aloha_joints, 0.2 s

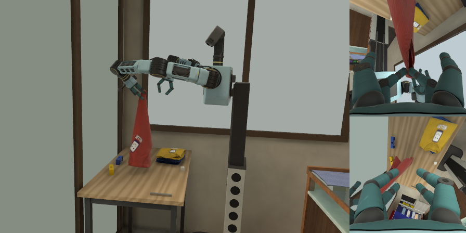R joints 110 38 -90 119 97 -82 -120, 416 -54 1319, 24 15 -96, -89 -37 -27, 34, tips 18 -25 131, 19 25 131, -19 26 131, -19 -26 131. L joints 102 27 -107 53 -31 100 -23, 513 121 1309, -47 -53 -71, 66 -74 11, 112, tips 19 71 129, 19 -70 129, -19 -8 128, -19 8 128. Torso joints 938. Base. Camera -109 1709 1450, 24 -96 -16, -97 -25 4
[1.785, 0.468, -1.869, 0.923, -0.549, 1.751, -0.409, 1.00, 0.019, 0.071, 0.129, 0.019, -0.070, 0.129, -0.019, -0.008, 0.128, -0.019, 0.008, 0.128, 1.923, 0.664, -1.575, 2.084, 1.698, -1.438, -2.102, 0.30, 0.018, -0.025, 0.131, 0.019, 0.025, 0.131, -0.019, 0.026, 0.131, -0.019, -0.026, 0.131, 0.938, 0.000, 0.000, 0.000]

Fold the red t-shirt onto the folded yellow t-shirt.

[1.872, 0.394, -1.886, 0.901, -0.673, 1.752, -0.483, 1.00, 0.019, 0.071, 0.129, 0.019, -0.070, 0.129, -0.019, 0.005, 0.121, -0.019, -0.005, 0.121, 1.904, 0.759, -1.583, 2.166, 1.663, -1.392, -1.935, 0.31, 0.018, -0.025, 0.131, 0.019, 0.025, 0.131, -0.019, 0.026, 0.131, -0.019, -0.026, 0.131, 0.939, 0.000, 0.000, 0.000]
